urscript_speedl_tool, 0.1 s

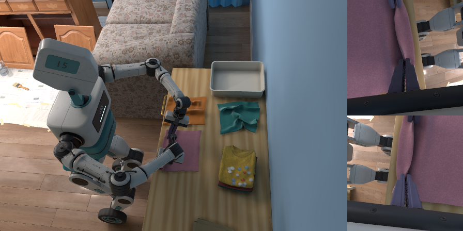R -212 1465 803, -31 90 31, 92 36 -13, 4. L -191 1464 955, -39 90 -21, -92 -37 14, 4. Base. Camera 1493, -9 79 60, 99 11 0

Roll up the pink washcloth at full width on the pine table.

speedl(in_tool([0.005, -0.002, 0.000, -0.44, -0.10, -0.13]), a=5) # right
rq_move(252) # right
speedl(in_tool([0.001, 0.006, 0.000, 0.49, -0.09, 0.15]), a=5) # left
rq_move(251) # left
set_base([0.000, 0.000, 0.00])
